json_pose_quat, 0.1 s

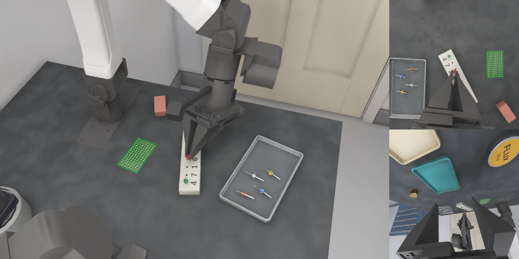R 266 -54 85, 12 55 -83, -99 16 -4, 75. L 288 210 56, -8 -42 -90, -93 35 -8, 7. Camera 445 -138 579, -25 59 -77, 94 33 -5
{"right": {"position": [0.266, -0.054, 0.085], "rotation": [0.237, -0.625, 0.722, 0.175], "gripper": 0.075}, "left": {"position": [0.288, 0.210, 0.056], "rotation": [0.156, 0.548, -0.807, 0.156], "gripper": 0.007}}

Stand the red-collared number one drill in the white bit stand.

{"right": {"position": [0.265, -0.054, 0.085]}, "left": {"position": [0.287, 0.208, 0.051], "rotation": [0.165, 0.546, -0.807, 0.150], "gripper": 0.000}}
